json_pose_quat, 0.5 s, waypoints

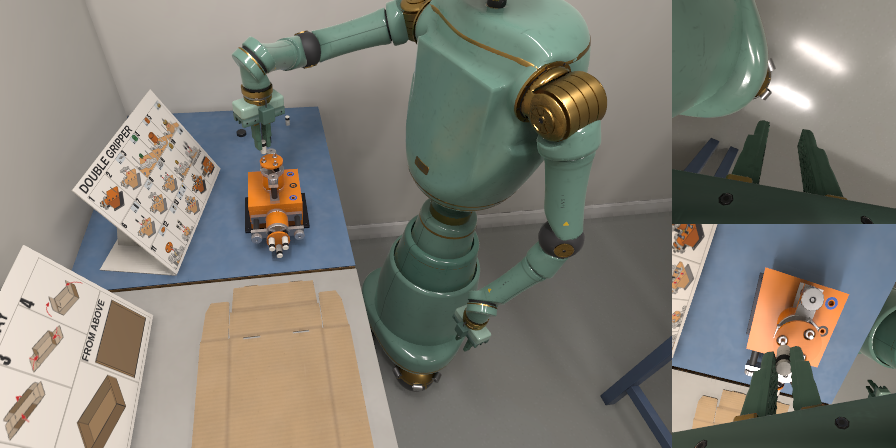R 518 -168 1034, 0 0 -100, -97 -24 -1, 13. L 74 282 483, 0 0 -100, 2 100 0, 30. Base. Camera 729 688 1638, -31 -63 -71, -91 41 3
{"right": {"position": [0.518, -0.168, 1.034], "rotation": [0.003, -0.788, 0.615, -0.001], "gripper": 0.013}, "left": {"position": [0.074, 0.282, 0.483], "rotation": [0.001, -0.008, -1.000, -0.001], "gripper": 0.030}, "base": [0.000, 0.000, 0.000]}

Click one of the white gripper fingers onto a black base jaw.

{"right": {"position": [0.519, -0.169, 1.025], "rotation": [-0.003, -0.790, 0.613, -0.001], "gripper": 0.000}}
